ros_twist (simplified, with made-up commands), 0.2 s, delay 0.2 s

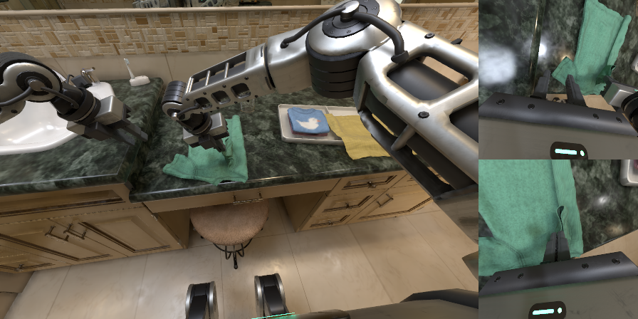R 500 11 72, 26 -34 -91, -3 -94 34, 2. L 487 234 138, 32 -28 -90, 1 -95 30, 31. Base. Head -6 48. Camera 118 -8 433, 67 -7 -74, -10 -99 0

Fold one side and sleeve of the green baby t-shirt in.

right_twist: {linear: {x: 0.002, y: 0.005, z: -0.006}, angular: {x: -0.03, y: -0.01, z: 0.00}}
right_gripper: {position: 0.003}
left_twist: {linear: {x: 0.000, y: 0.000, z: 0.000}, angular: {x: 0.00, y: 0.00, z: 0.00}}
left_gripper: {position: 0.031}
cmd_vel: {linear: {x: 0.000, y: 0.000}, angular: {z: 0.00}}
head: {pan: 0.00, tilt: 0.00}
